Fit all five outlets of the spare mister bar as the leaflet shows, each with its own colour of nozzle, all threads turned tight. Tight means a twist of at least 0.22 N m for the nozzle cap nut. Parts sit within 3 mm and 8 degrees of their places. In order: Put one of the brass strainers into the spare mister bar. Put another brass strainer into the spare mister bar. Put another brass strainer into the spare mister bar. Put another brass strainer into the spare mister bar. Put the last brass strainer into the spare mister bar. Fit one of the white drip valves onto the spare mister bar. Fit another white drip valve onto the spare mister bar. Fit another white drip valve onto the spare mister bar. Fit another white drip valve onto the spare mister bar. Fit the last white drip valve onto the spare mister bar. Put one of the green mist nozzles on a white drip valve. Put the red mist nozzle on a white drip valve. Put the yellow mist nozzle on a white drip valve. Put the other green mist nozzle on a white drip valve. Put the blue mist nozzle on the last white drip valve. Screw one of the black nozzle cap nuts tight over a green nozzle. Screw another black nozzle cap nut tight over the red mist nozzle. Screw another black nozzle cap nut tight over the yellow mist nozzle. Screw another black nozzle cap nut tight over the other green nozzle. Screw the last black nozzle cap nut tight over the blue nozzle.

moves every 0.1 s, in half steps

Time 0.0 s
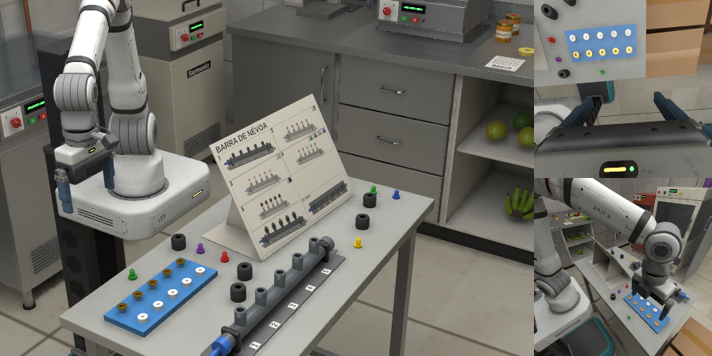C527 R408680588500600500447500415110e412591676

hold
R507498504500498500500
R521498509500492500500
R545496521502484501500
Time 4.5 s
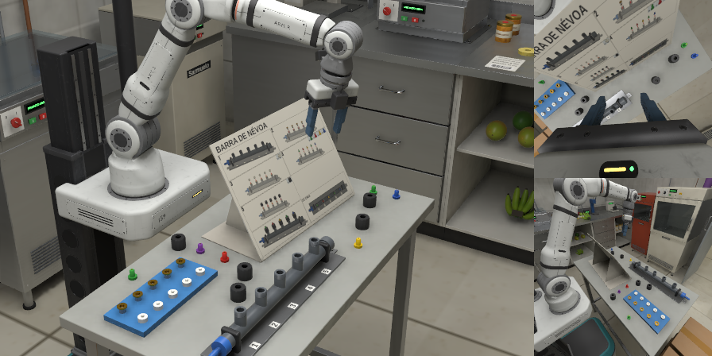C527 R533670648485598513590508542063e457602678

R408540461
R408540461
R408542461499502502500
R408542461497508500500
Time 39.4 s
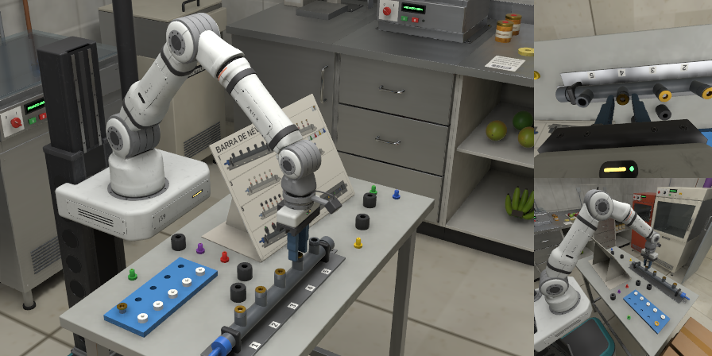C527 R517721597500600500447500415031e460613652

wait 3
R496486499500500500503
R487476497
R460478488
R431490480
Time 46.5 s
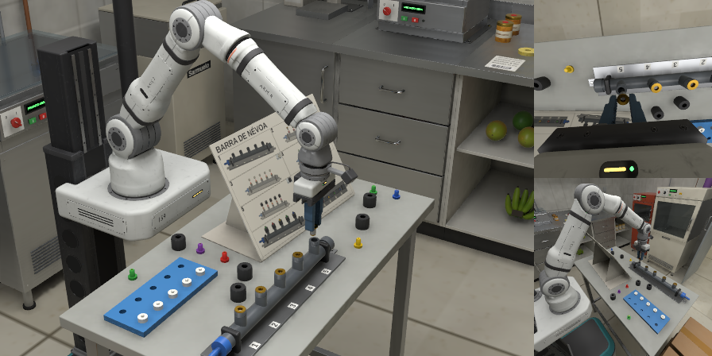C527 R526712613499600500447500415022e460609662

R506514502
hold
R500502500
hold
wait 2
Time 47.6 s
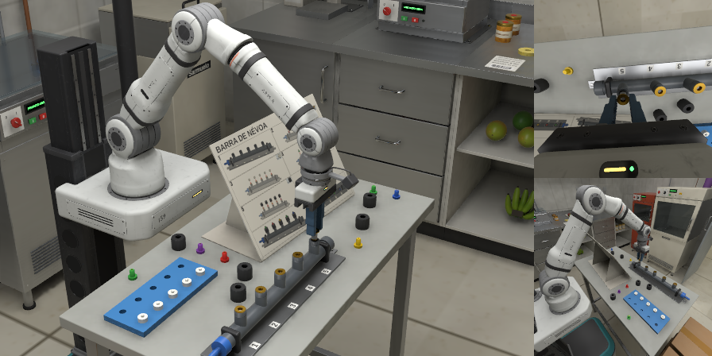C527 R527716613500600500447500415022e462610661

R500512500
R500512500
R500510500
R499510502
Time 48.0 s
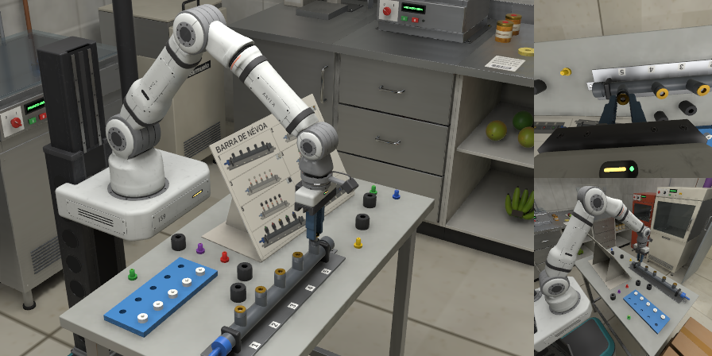C527 R527718613500600500447500415022e463611661

R499512502
R500512500
R500510500
hold
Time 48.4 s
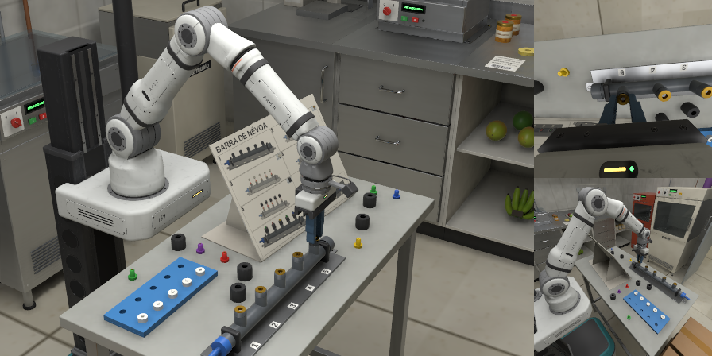C527 R527721613500600500447500415022e464612660

hold
hold
R498500499500500500510
R498500499500500500509
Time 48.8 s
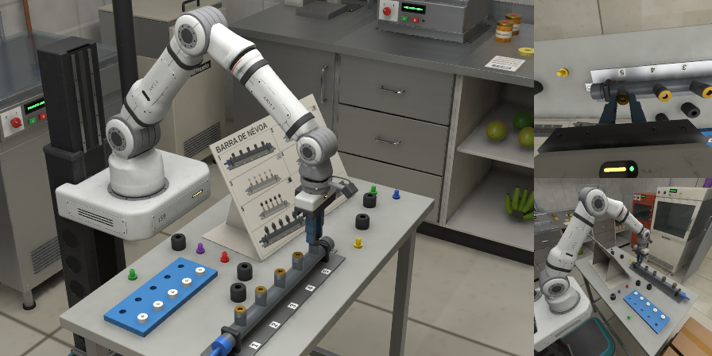C527 R527721613500600500447500415022e464612660

hold
hold
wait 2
R497488500500500500503
R486478499
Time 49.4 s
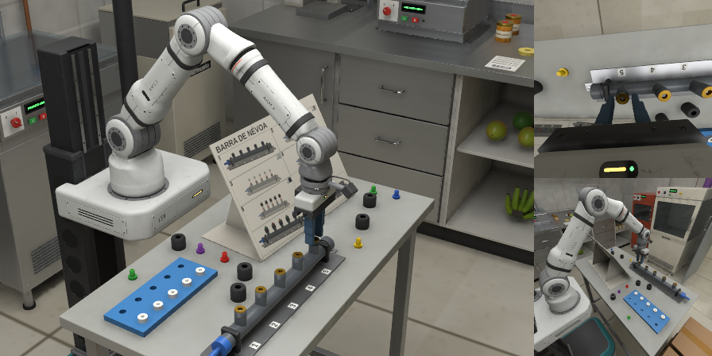C527 R527720613500600500447500415031e463611660

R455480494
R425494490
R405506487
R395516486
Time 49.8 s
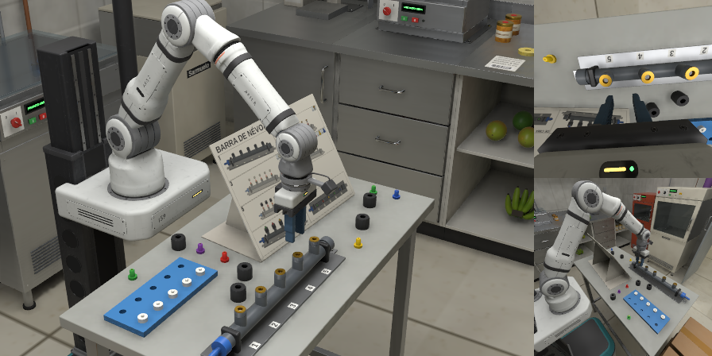C527 R516718611500600500447500415034e455606661

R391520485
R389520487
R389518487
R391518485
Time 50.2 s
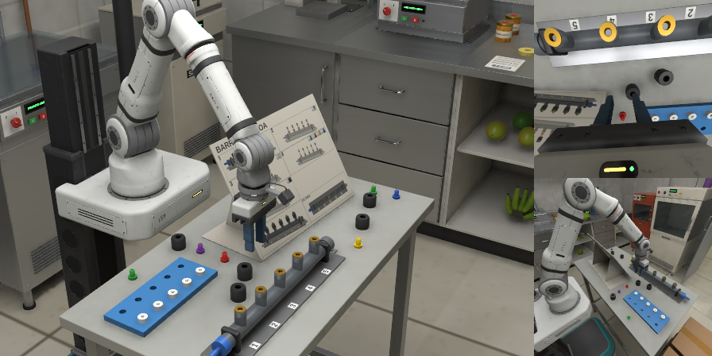C527 R490723608500600500447501415034e444602661

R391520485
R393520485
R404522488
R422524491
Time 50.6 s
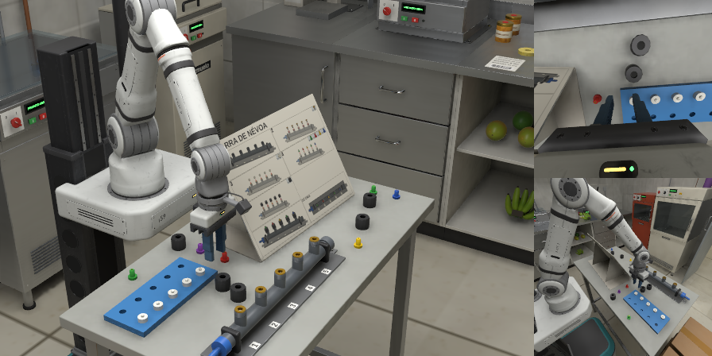C527 R468727605500600500447501415034e435599660

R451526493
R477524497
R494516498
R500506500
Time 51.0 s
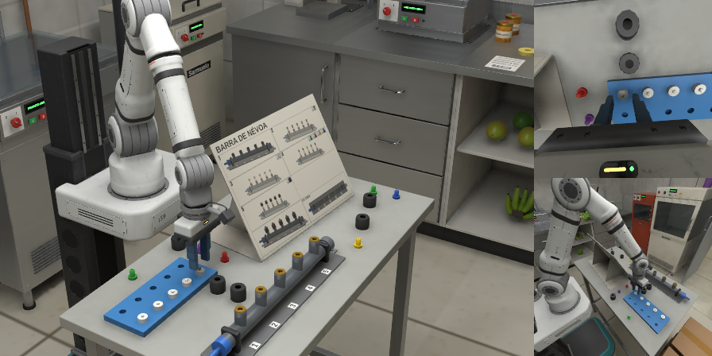C527 R461732604500600500447500415034e434600657

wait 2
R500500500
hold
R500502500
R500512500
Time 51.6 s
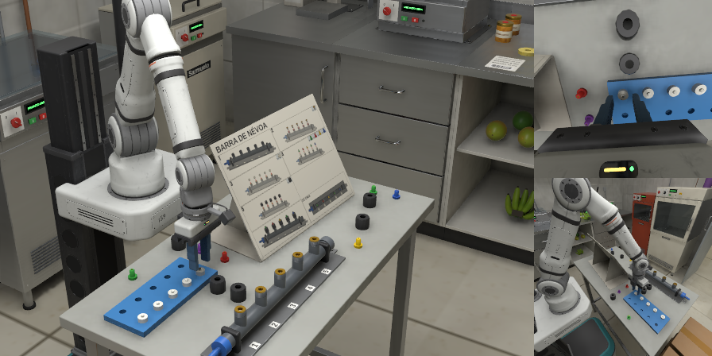C527 R461732605500600500447500415034e434601657

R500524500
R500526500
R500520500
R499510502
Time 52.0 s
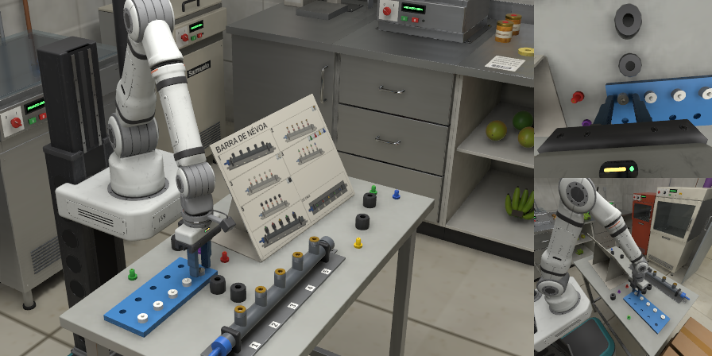C527 R461737605500600500447500415034e436602654

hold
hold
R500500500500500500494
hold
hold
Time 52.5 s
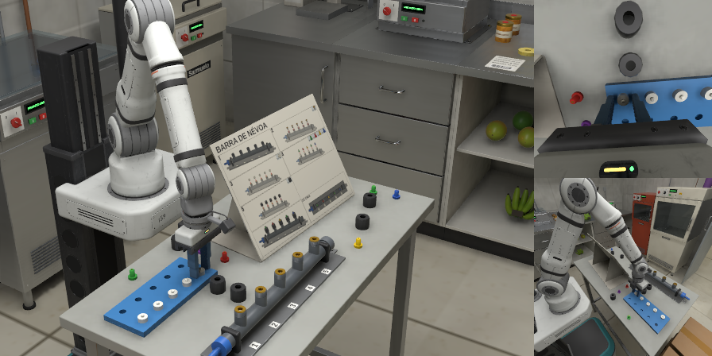C527 R461737605500600500447500415028e436603653

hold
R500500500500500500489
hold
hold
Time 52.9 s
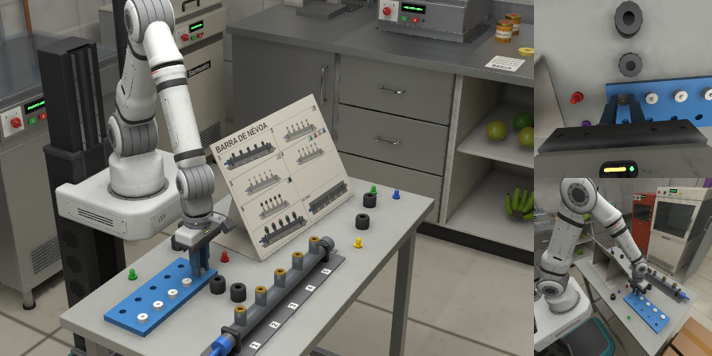C527 R461737605500600500447500415020e436603653

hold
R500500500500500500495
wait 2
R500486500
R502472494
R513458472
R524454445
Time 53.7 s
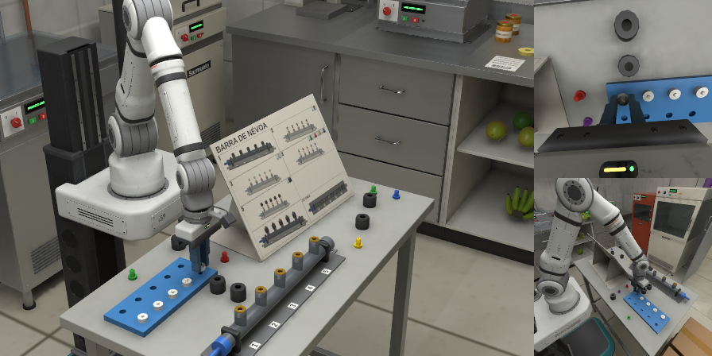C527 R462732603500600500447500415020e435601655

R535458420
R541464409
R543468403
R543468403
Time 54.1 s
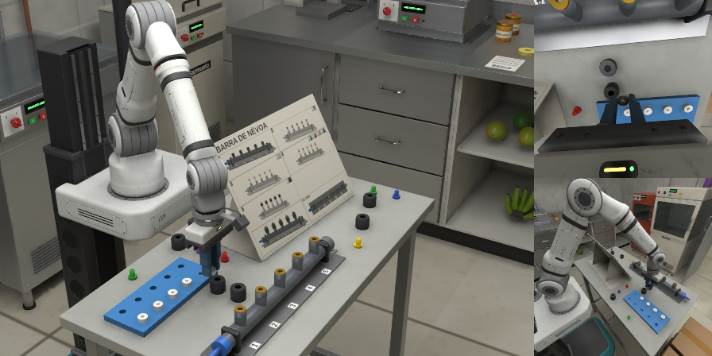C527 R470724584500600501447500415020e438606648

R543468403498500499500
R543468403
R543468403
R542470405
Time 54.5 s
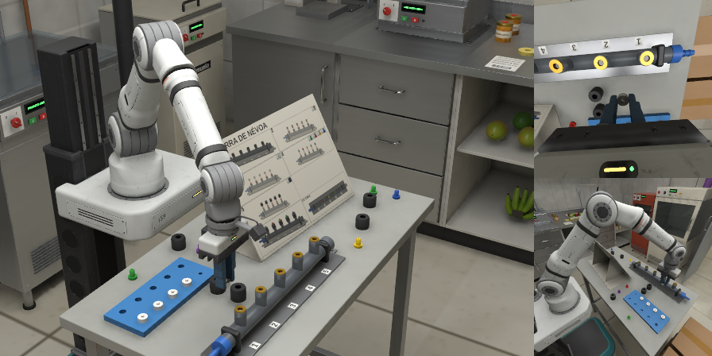C527 R479717564500600501447500415020e443615638

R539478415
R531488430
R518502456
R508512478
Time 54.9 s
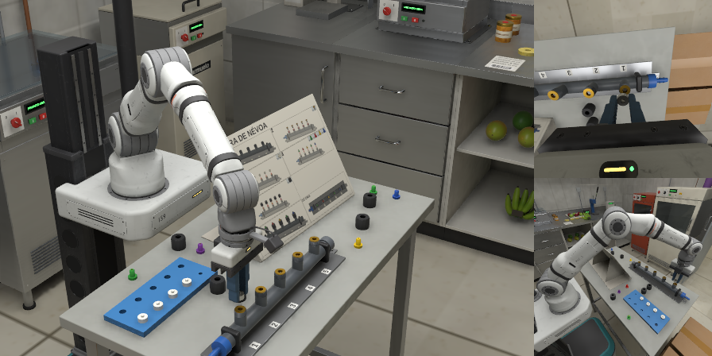C527 R486715549500600501447500415020e447625629

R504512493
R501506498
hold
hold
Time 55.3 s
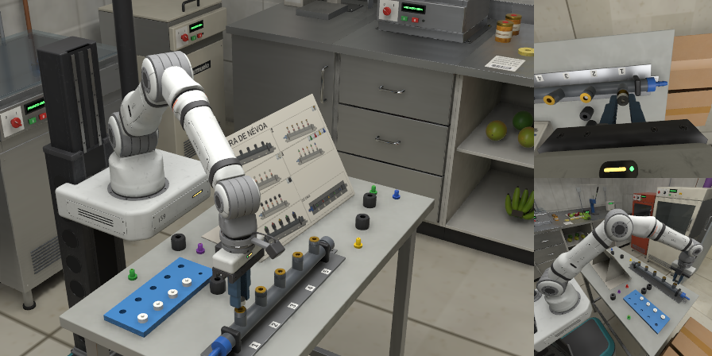C527 R486717548500600500447500415020e447627628

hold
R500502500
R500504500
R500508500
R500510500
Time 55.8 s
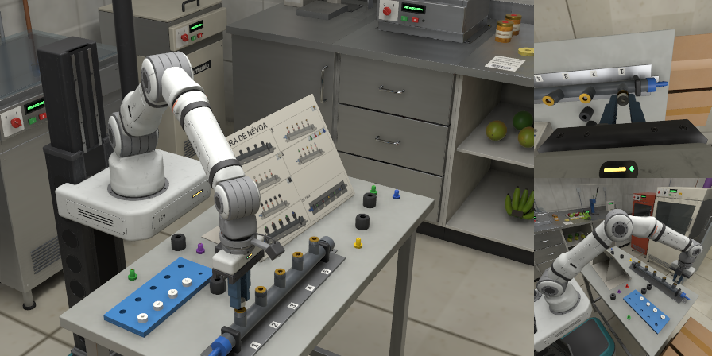C527 R486717548500600500447500415020e447627627

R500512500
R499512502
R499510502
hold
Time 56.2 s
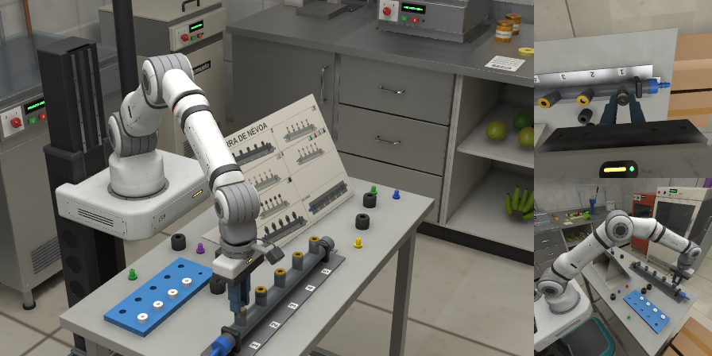C527 R486720549500600500447500415020e448628627

hold
R500500500500500500510
hold
hold
hold
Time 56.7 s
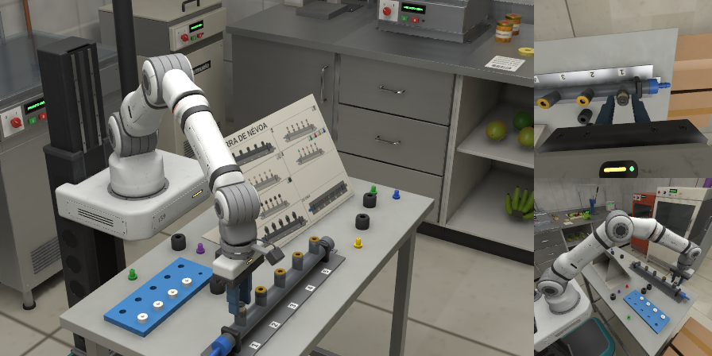C527 R486720549500600500447500415030e448628627

hold
hold
R500488500500500500504
R499476502
R488470511
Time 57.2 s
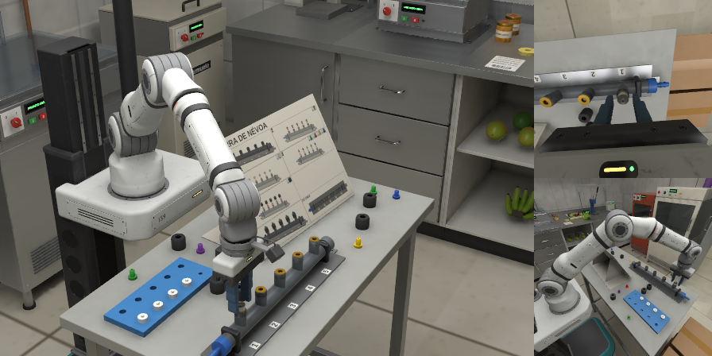C527 R486718549500600500447500415034e447627627

R474474522
R454492540
R439512556
R430526564
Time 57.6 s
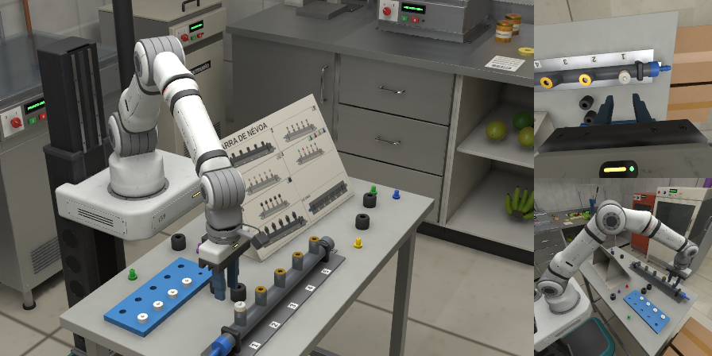C527 R479716555500600500447500415034e442618634

R427528567
R427528567
R427528567
R427528567
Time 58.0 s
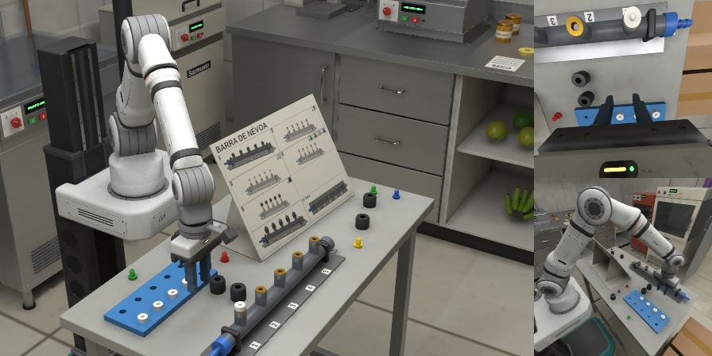C527 R462722570500600500447500415034e435609642

R428530565
R439530556
R452530543
R473528524
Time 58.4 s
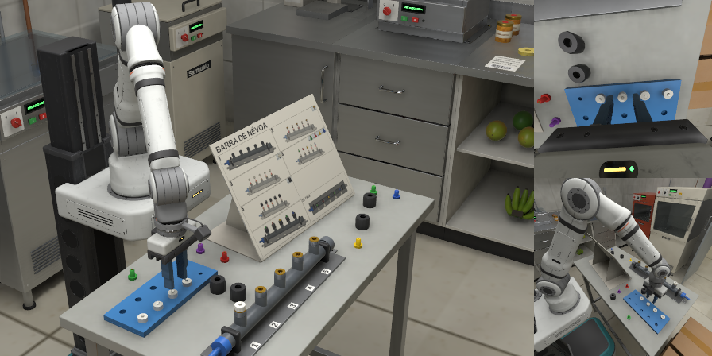C527 R450729582500600500447500415034e429605646

R488524511
R497514503
R499506502
hold
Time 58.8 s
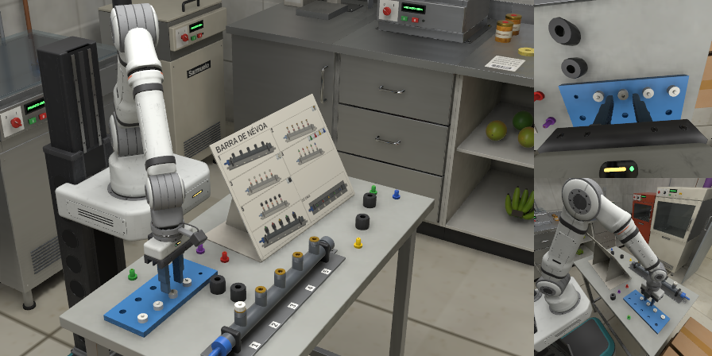C527 R448732583500600500447500415034e429605645

hold
hold
R500512500
R500524500
R500528500
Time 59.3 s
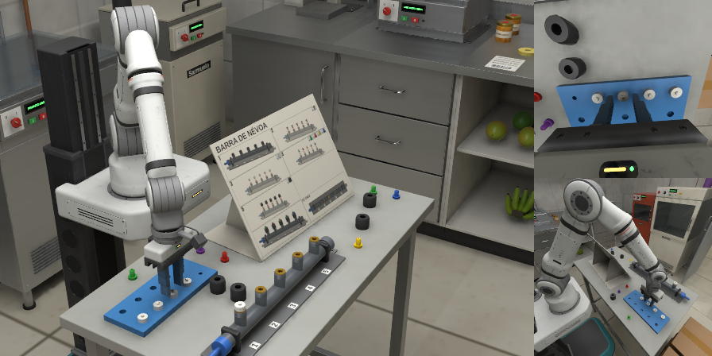C527 R448734583500600500447500415034e429607644

R500520500
R500510500
hold
hold
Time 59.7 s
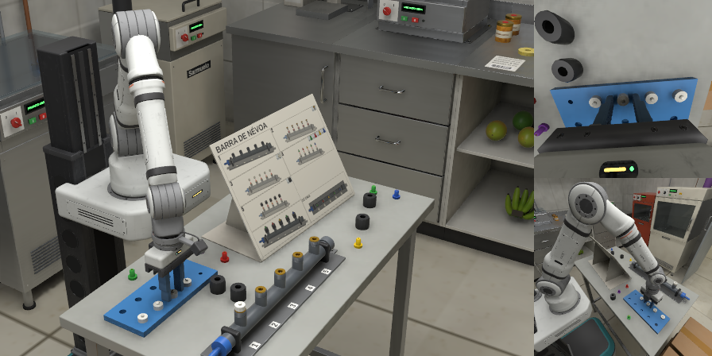C527 R448737583500600500447500415034e430608642

R500500500500500500493
hold
hold
R500500500
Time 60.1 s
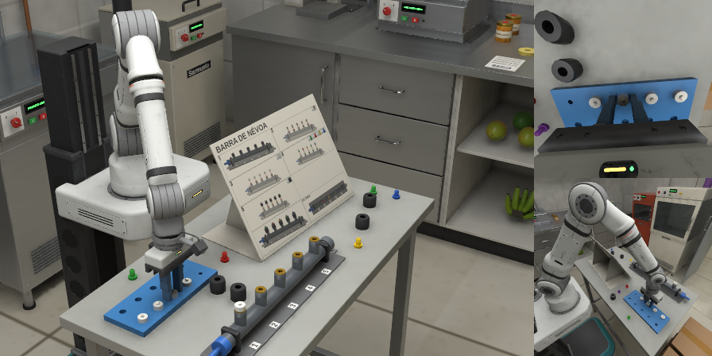C527 R448737583500600500447500415027e430608642

R500500500500500500490
hold
R500500500500500500494
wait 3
R500486500
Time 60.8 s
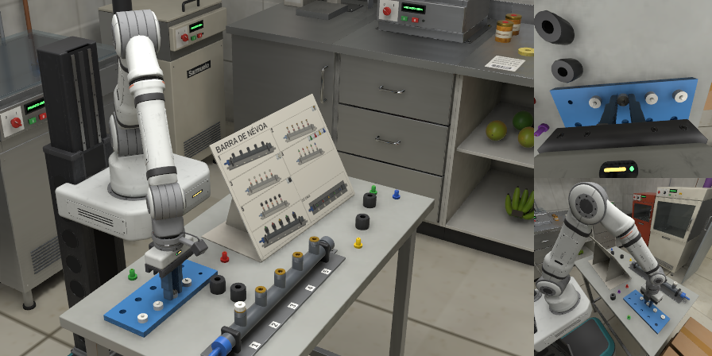C527 R448737583500600500447500415020e430608642

R507470498
R530454489
R559450479
R584452468
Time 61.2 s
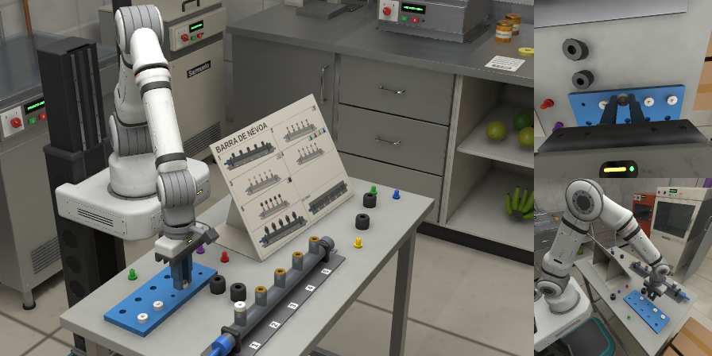C527 R456728580500600500447500415020e431606645

R594458464
R600462460
R601462462
R601462462
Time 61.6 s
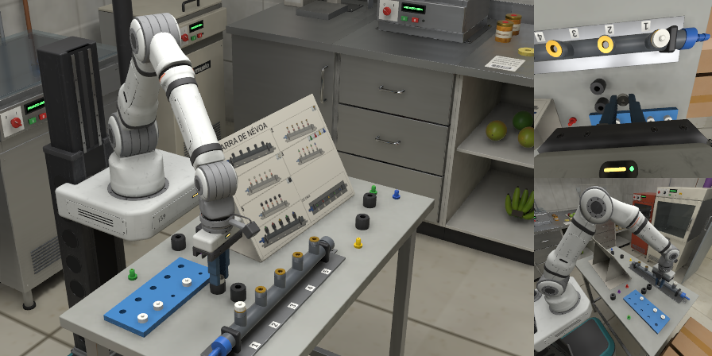C527 R477720572499600500447500415020e440610643

R599462462
R589470467
R575480471
R548498482
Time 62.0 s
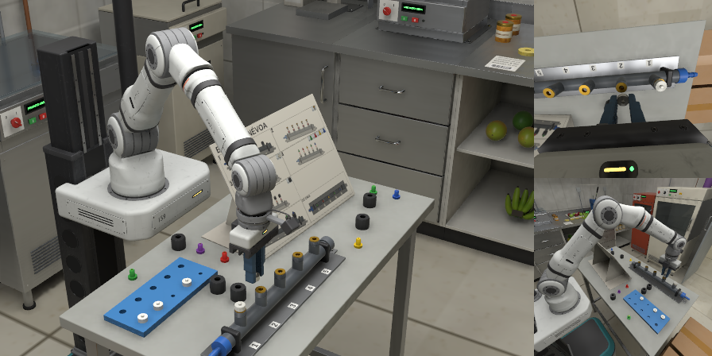C527 R495714565500600500447500415020e449617638

R523512491
R505514497
R501506498
hold
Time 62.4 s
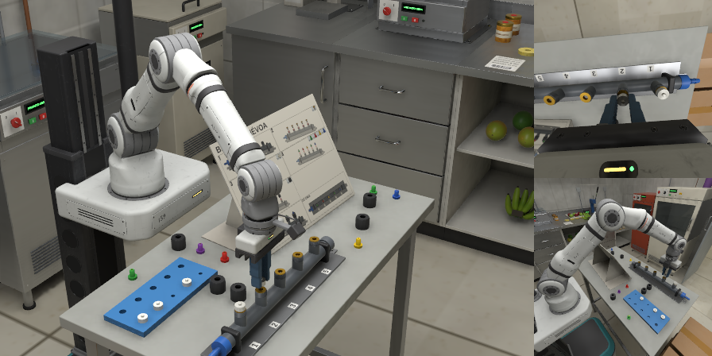C527 R496717565500600500447500415020e451620637

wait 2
R499504502
R500508500
R500510500
R500510500
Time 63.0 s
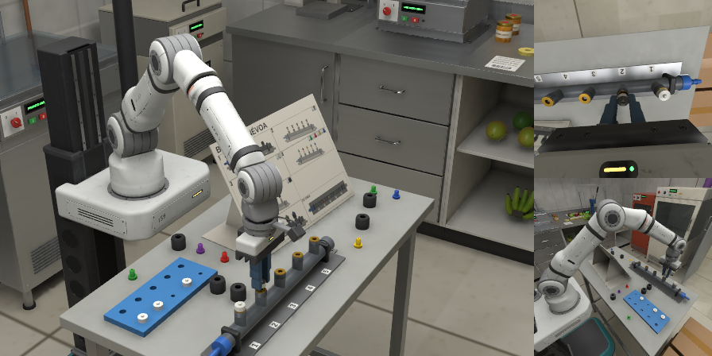C527 R496718565500600500447500415020e451620636

R499510502
R500512500
R500508500
hold
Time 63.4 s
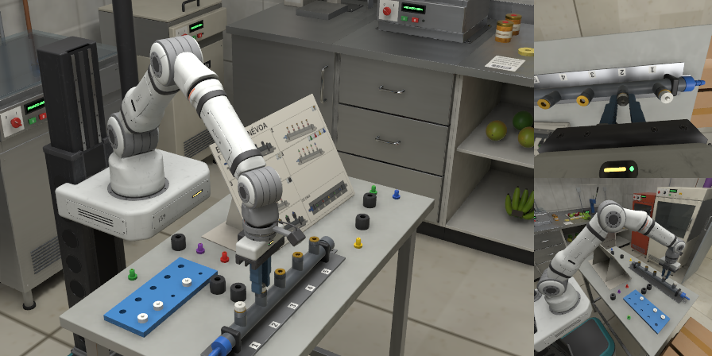C527 R496720565500600500447500415020e452621636

hold
R500500500500500500510
hold
hold
hold
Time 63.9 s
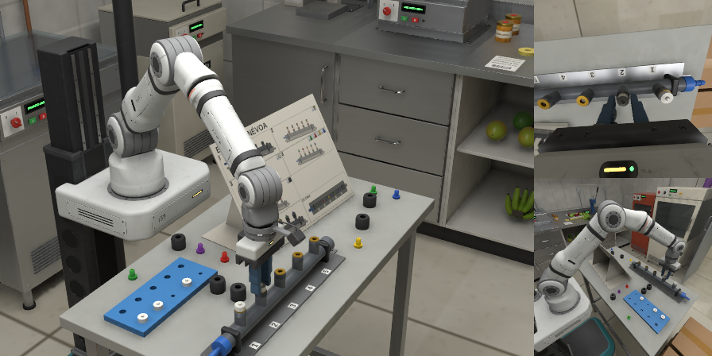C527 R496720565500600500447500415030e452621636

hold
hold
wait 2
R500484500500500500504
R497472503
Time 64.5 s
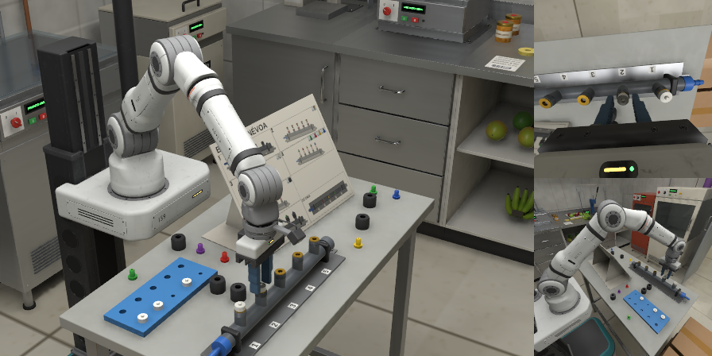C527 R496718565500600500447500415034e451621636

R480470515
R457480530
R432500545
R416520558
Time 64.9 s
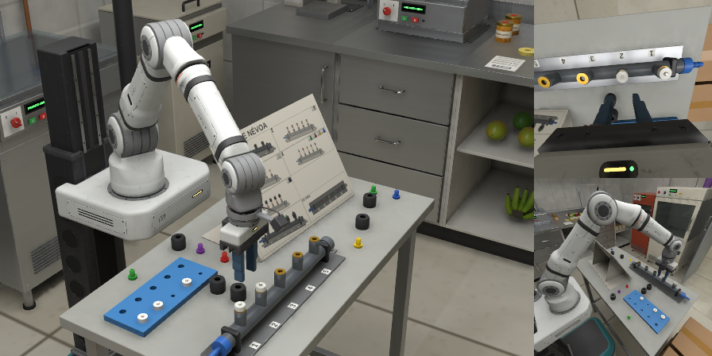C527 R489716570500600500447500415034e446614642

R410532563
R408534564
R408534564
R408534564
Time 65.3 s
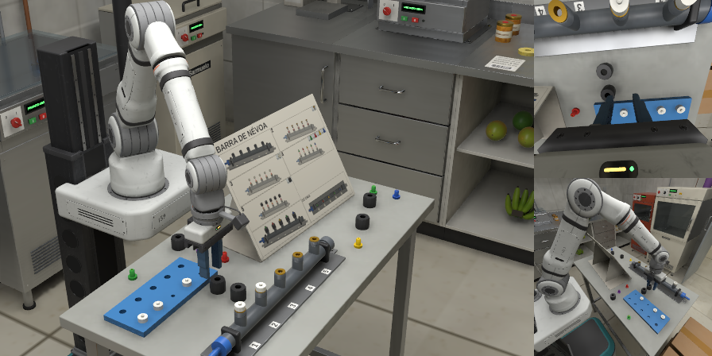C527 R467723585500600500447500415034e437605649

R419534558
R432534548
R457532530
R480528515
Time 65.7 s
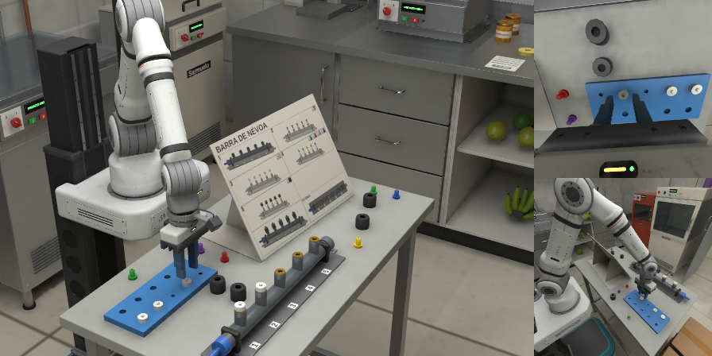C527 R455730594500600500447500415034e431602652

R495518503
hold
hold
R500500500
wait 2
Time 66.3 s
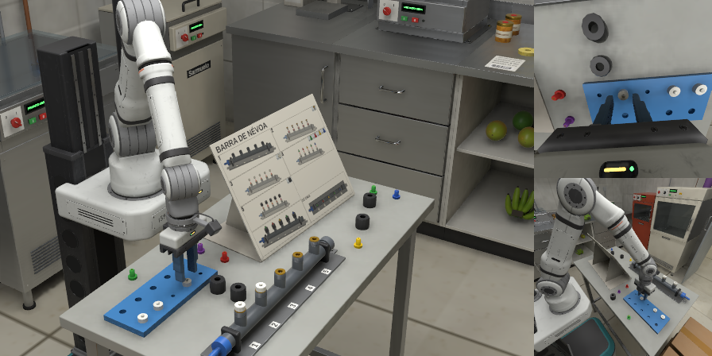C527 R455732594500600500447500415034e432603651

R500512500
R500524500
R500526500
R500520500
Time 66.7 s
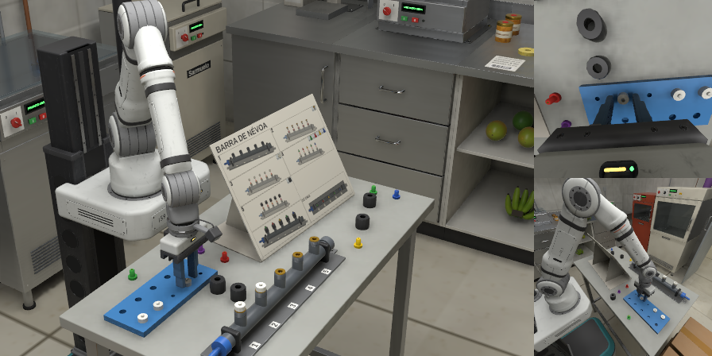C527 R455736594500600500447500415034e433604649

hold
hold
hold
R500500500500500500493
R500502500
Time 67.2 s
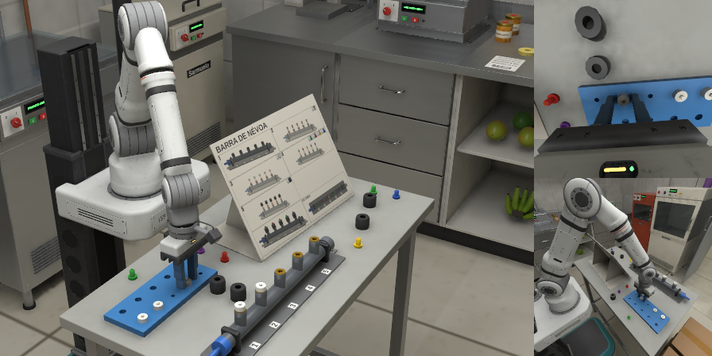C527 R455737594500600500447500415028e433605648

hold
hold
R500500500500500500490
hold
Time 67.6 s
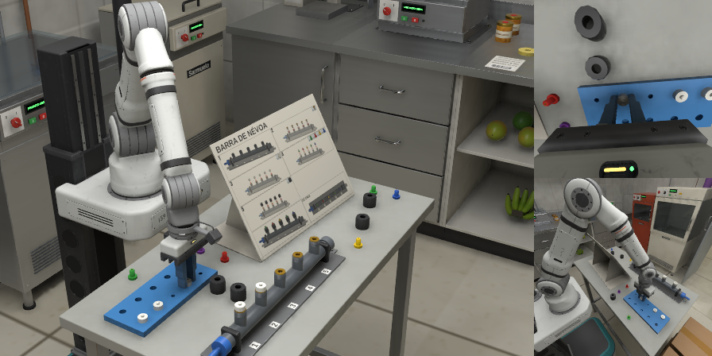C527 R455737594500600500447500415020e433605648

hold
R500500500500500500495
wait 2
R500486500
R507470498
R533454491
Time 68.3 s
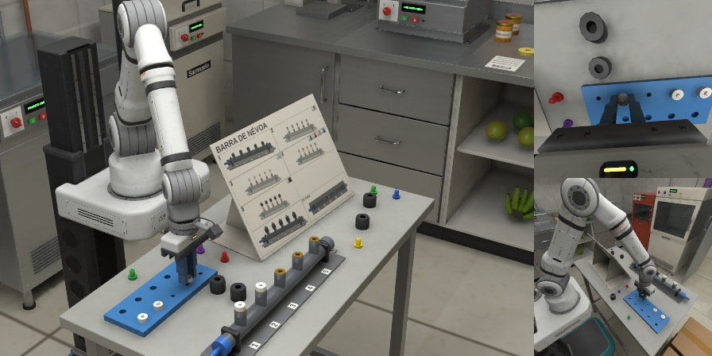C527 R456733594500600500447500415020e433604649

R565448484
R590452478500500500500
R601458474
R605462473
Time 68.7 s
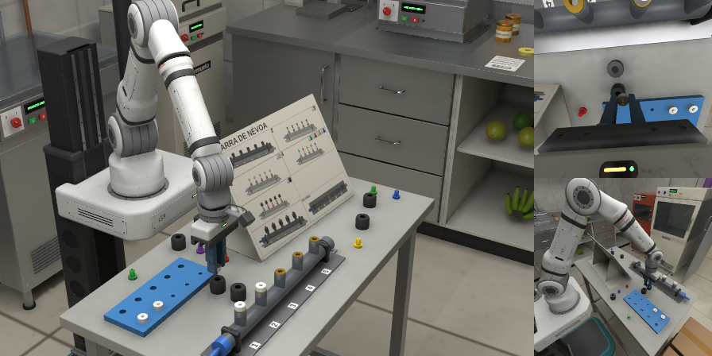C527 R475724589499600500447500415020e438604651

R607462474
R607462474
R604464474
R596470475
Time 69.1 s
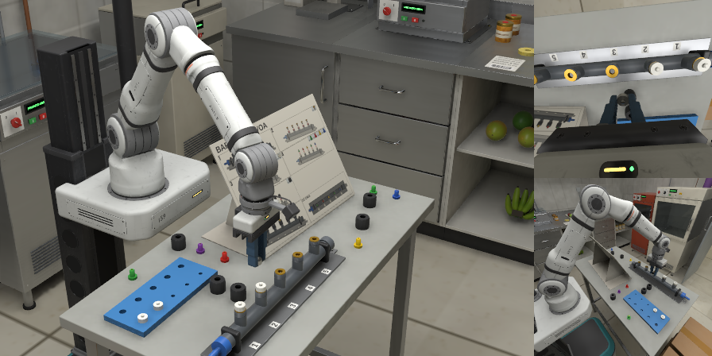C527 R497716583500600500447500415020e448609649

R581480481
R551498488
R525512495
R508514496
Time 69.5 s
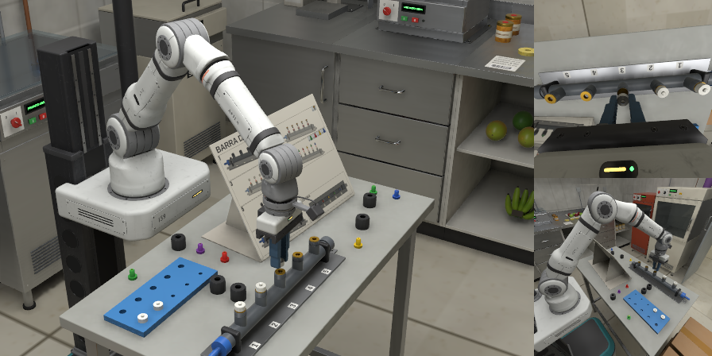C527 R506716581500600500447500415020e454614646

hold
hold
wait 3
R499504502
R500508500
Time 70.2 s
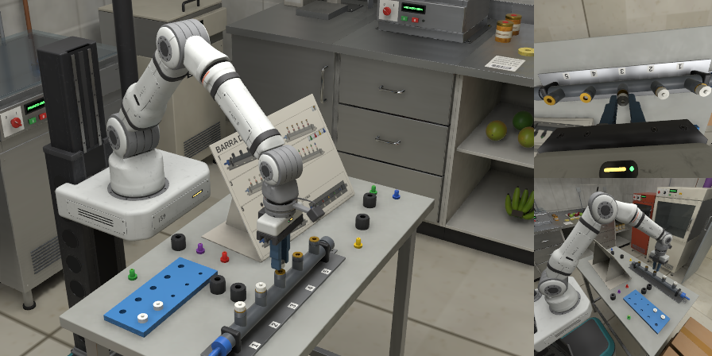C527 R507717581500600500447500415020e455615646

R500510500
R500510500
R499512502
R499512502
